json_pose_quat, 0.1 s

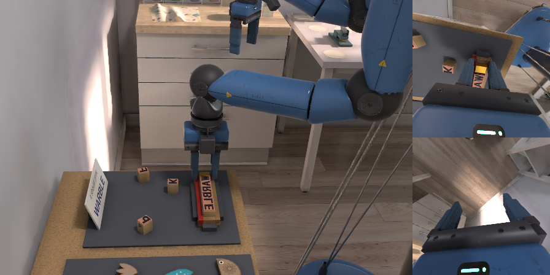R 514 -143 201, 0 0 -100, 0 100 0, 94. L 393 256 37, -1 0 -100, -81 -59 1, 34. Base. Camera -35 998 651, 43 -74 -52, -85 -52 4
{"right": {"position": [0.514, -0.143, 0.201], "rotation": [0.000, 0.000, -1.000, 0.000], "gripper": 0.094}, "left": {"position": [0.393, 0.256, 0.037], "rotation": [0.003, 0.890, -0.455, -0.002], "gripper": 0.034}, "base": [0.000, 0.000, 0.000]}

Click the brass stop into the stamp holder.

{"right": {"position": [0.515, -0.143, 0.200]}, "left": {"position": [0.393, 0.256, 0.046], "rotation": [0.002, 0.890, -0.455, -0.002]}}
